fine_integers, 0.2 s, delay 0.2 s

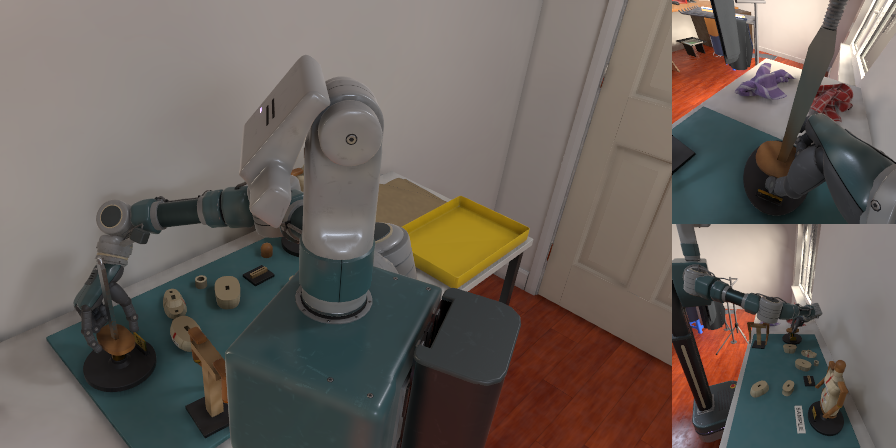R 560 -148 95, -44 11 -89, 29 96 -2, 40, tips 16 9 125, 15 84 125, 6 44 63, -10 43 56, -22 42 51. Base. Camera -131 436 891, 33 -78 -54, -90 -42 5
56046,-14804,9468,-3987,-26477,-612,4008,1586,921,12466,1519,8412,12528,606,4445,6337,-1032,4262,5637,-2202,4180,5128,0,0,0

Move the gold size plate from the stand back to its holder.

56294,-14835,10078,-4350,-26534,-686,4740,1486,421,12466,1543,8907,12519,606,4375,7324,-1026,4148,6406,-2116,4015,5597,-3,-21,2
